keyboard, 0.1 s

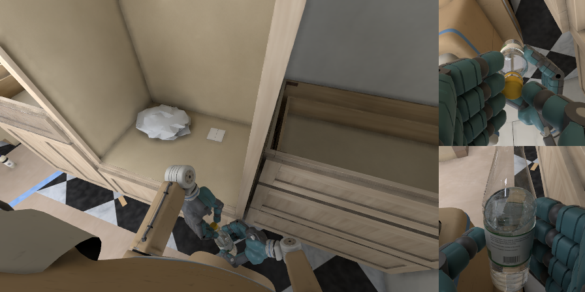R 38 892 179, -83 52 21, 33 15 93, 55, tips 0 -45 180, 43 36 183, 14 36 183, -14 36 183, -43 36 183. L -32 757 221, 34 90 -26, 70 -6 71, 20, tips 0 26 180, 43 -20 184, 14 -20 184, -14 -20 184, -43 -20 184. Camera 906, 0 78 62, 100 0 0

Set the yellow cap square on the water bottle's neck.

R> x15 L> f1 x15
